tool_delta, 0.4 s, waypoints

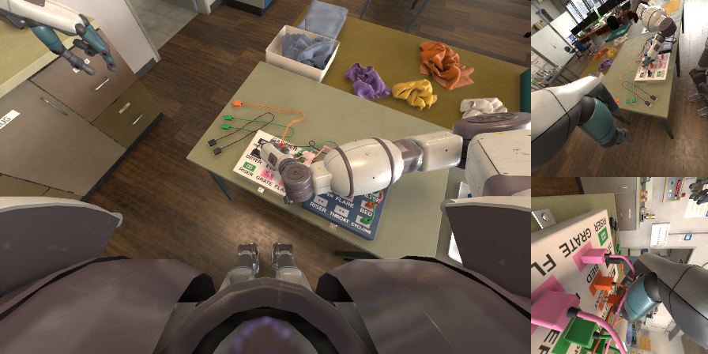R 58 613 365, 35 61 71, -88 -5 47, 8, tips 20 38 153, 24 77 155, 9 56 79. L -462 345 464, -1 100 0, -96 -1 -26, 19, tips 21 -31 153, 22 -86 155, 9 -55 93. Base. Head 0 69. Camera 697, 0 93 36, 100 0 0

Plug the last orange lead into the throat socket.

R502500503504500503492t503517495i503481494m500499500 L500500500500499500501t500501501i500500499m499500499 B500500500
